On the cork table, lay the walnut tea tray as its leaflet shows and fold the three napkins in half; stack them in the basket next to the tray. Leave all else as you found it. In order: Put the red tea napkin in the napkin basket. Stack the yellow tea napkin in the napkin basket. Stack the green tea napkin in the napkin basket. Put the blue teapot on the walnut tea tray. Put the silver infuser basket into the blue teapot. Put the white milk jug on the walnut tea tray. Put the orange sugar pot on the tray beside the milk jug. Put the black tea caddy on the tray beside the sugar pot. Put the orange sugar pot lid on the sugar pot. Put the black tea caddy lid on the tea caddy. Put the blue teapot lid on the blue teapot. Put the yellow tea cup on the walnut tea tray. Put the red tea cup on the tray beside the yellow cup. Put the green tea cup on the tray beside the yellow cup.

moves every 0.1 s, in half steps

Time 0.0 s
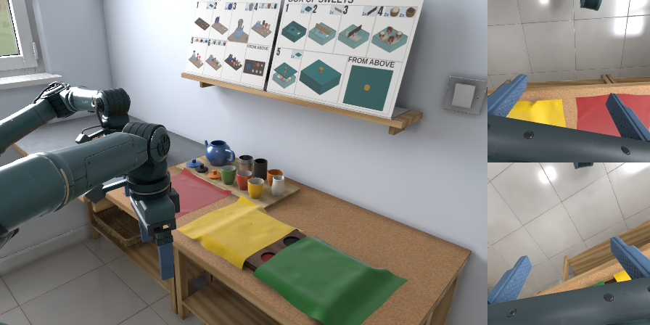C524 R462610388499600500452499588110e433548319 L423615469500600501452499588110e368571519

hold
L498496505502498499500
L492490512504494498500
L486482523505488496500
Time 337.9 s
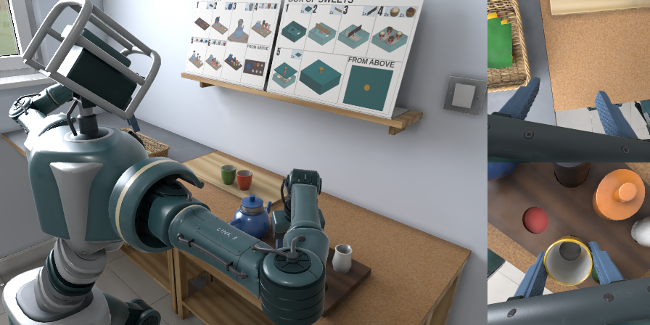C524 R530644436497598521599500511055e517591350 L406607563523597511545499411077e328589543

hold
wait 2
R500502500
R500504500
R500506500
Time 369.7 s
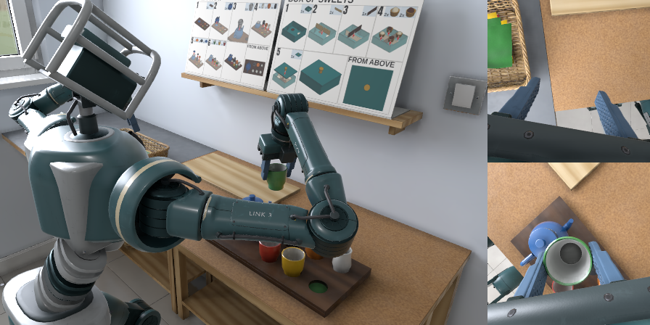C524 R522610474490594533595500530055e539596393 L406607563523597511545499411077e328589543

R527500427
R527500427498496501500
R529500426
R530500428500498500500
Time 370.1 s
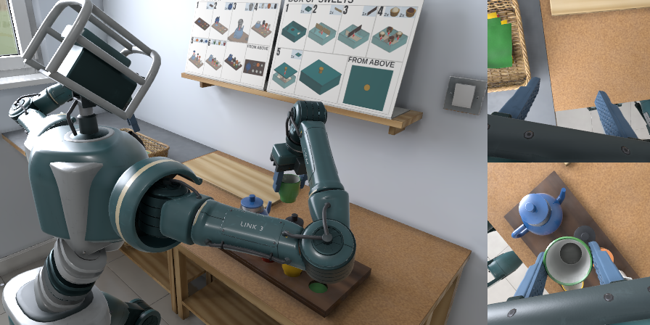C524 R529610458489594533595500533055e534595376 L406607563523597511545499411077e328589543

R528500429499498498500
R528500429499496498500
R528506429
R526518434498498501500
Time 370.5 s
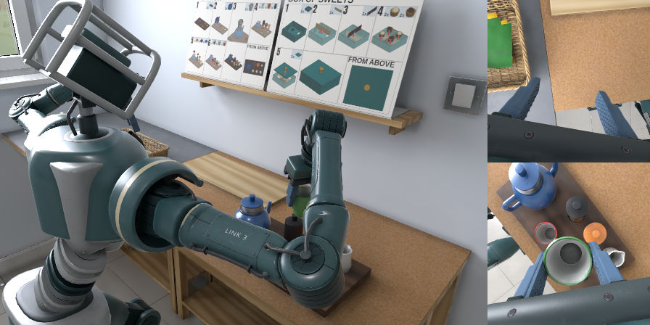C524 R535611442489594532594499535055e525592360 L406607563523597511545499411077e328589543

R524534440498498501500
R524544444500498500500
R522550445
R521552447500498500500
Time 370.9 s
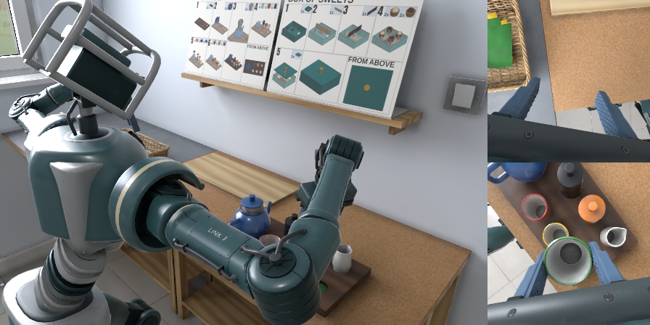C524 R540622429488594532593500536055e514588348 L406607563523597511545499411077e328589543

R521552452
R515560465
R509566481
R503564492
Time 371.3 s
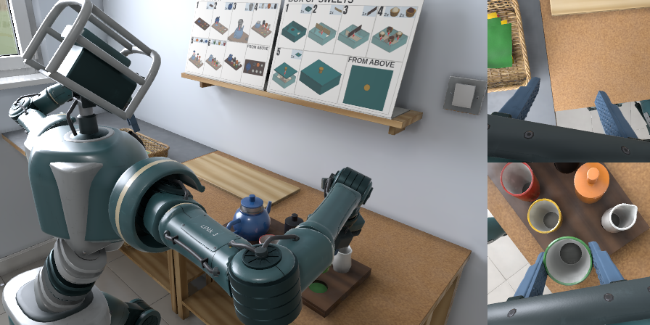C524 R543635423487594532593500537055e507584343 L406607563523597511545499411077e328589543

R502558499
R500544500
R500530500
R500514500
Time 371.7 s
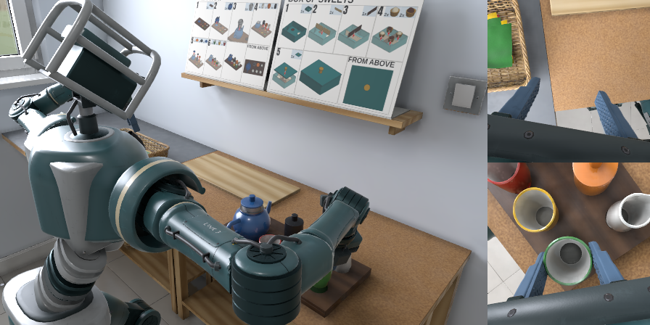C524 R543644423488594532593500537055e507584343 L406607563523597511545499411077e328589543

R500504500
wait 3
R500500500
R498502501
R498504501
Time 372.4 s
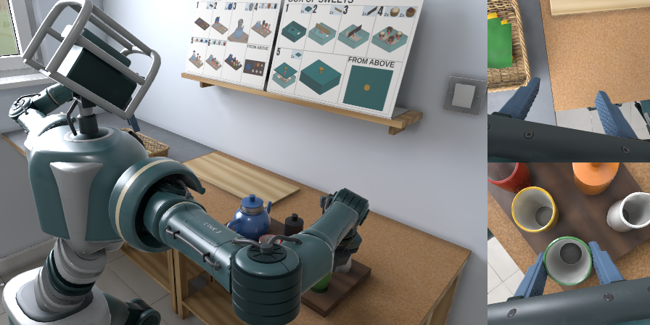C524 R543645423488594532593500537055e507584343 L406607563523597511545499411077e328589543

R500504500
R501506502
R501508502
R500508500
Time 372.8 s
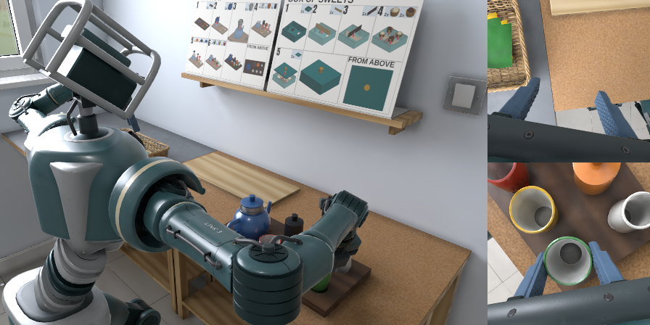C524 R543646423488594532593500536055e508584343 L406607563523597511545499411077e328589543

R499506498
R500506500
R500506500
R500508500
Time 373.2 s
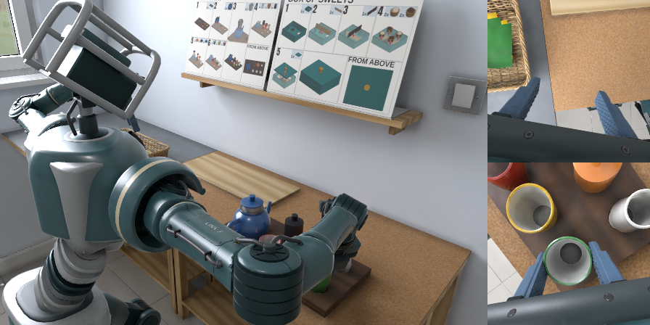C524 R543648423488594532593500536055e508584343 L406607563523597511545499411077e328589543

R500508500
R500506500
R500506500
R500510500
R500500500
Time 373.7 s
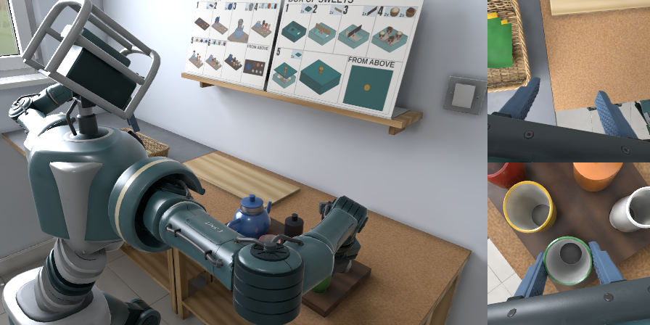C524 R543649423488594532593500537055e508584344 L406607563523597511545499411077e328588543

hold
hold
hold
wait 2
R500500500500500500510
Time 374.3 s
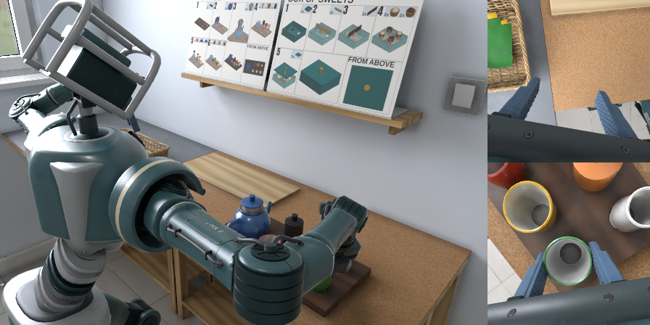C524 R543649423488594532593500536055e508584344 L406607563523597511545499411077e328589543

R500500500500500500508
hold
hold
R500500500500500500512
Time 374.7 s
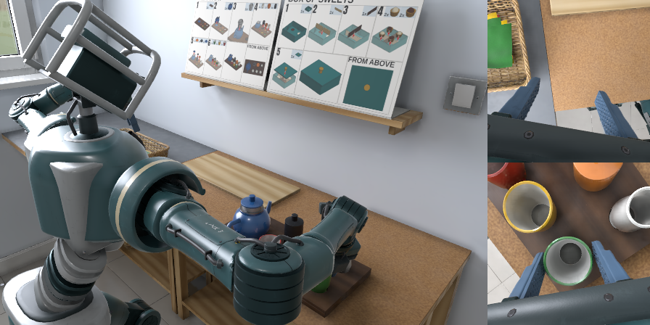C524 R543649423488594532593500536063e508584344 L406607563523597511545499411077e328589543

hold
hold
hold
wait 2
R500496500
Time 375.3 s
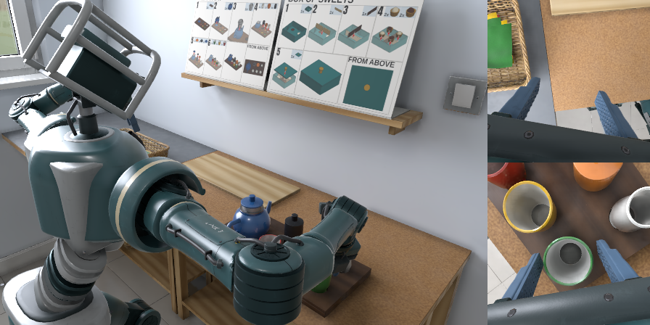C524 R543649423488594532593500536075e508584344 L406607563523597511545499411077e328589543

R499488498
R500476496
R502464495
R504454494
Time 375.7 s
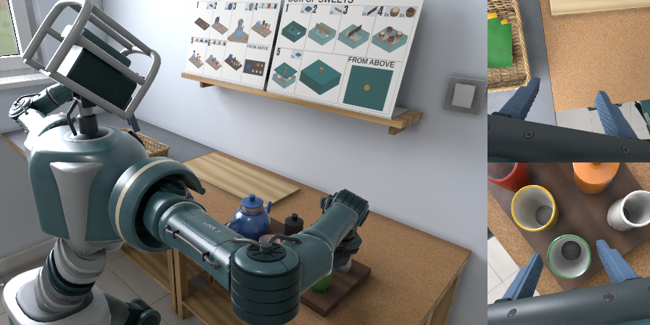C524 R543645422488594532593500537075e507583343 L406607563523597511545499411077e328589543

R503446492
R504442489500500500503
R509442485
R514444483498500501505
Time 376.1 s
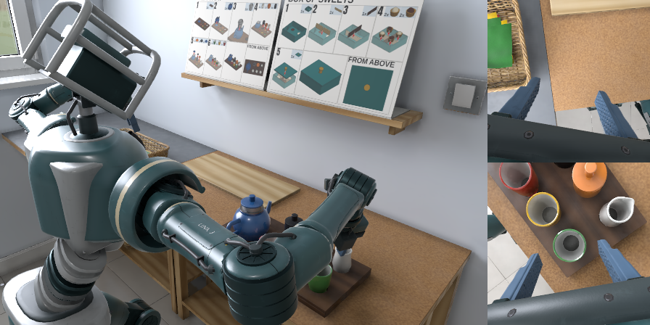C524 R545631420488594532593500536078e505582342 L406607563523597511545499411077e328589543

R518446481
R519448479500498500505
R520448476
R522446475500500500505
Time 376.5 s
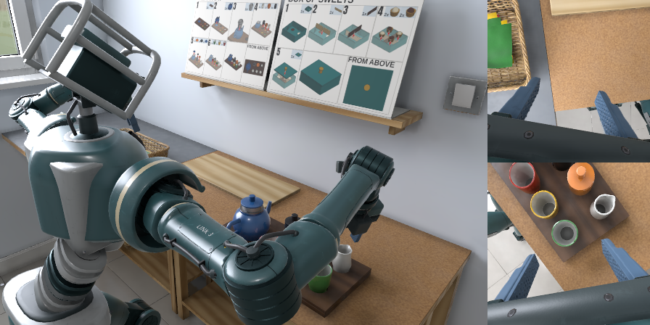C524 R549619415488594532593500537088e506583342 L406607563523597511545499411077e328589543

R523446477e517514510
R519450479500500500504
R518456481
R515464485
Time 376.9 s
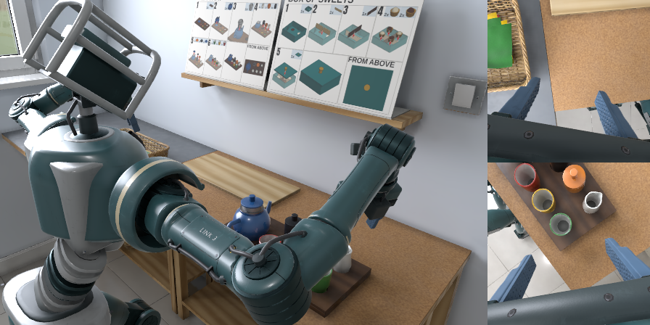C524 R553609411488594532593500537097e510585345 L406607563523597511545500411077e328589543

R512474488
R508482492
hold
R500498500500500500503
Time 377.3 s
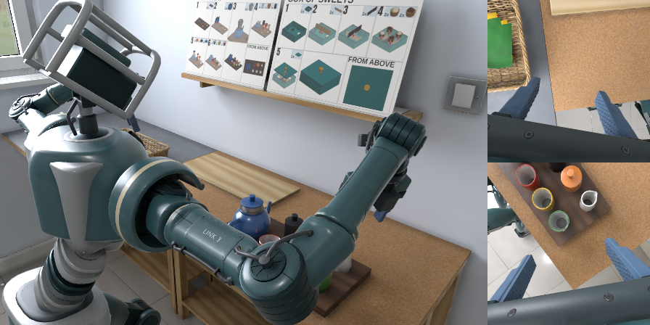C524 R555603409488594532593500537097e512586346 L406607563523597511545499411077e328589543

hold
hold
hold
hold
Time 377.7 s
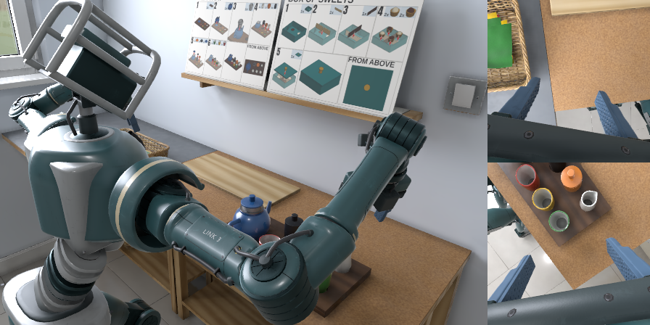C524 R555603409488594532593500537100e512586346 L406607563523597511545499411077e328589543

hold
hold
hold
hold
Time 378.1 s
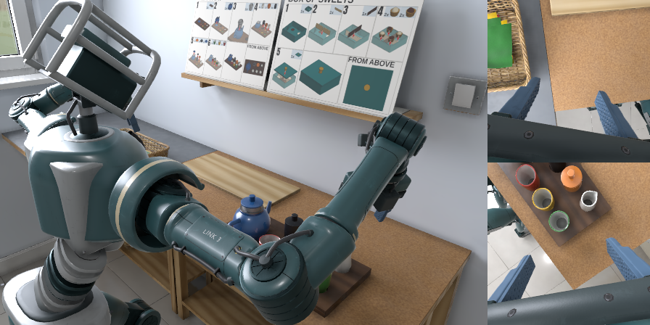C524 R555603409488594532593500537100e512586346 L406607563523597511545499411077e328589543

done
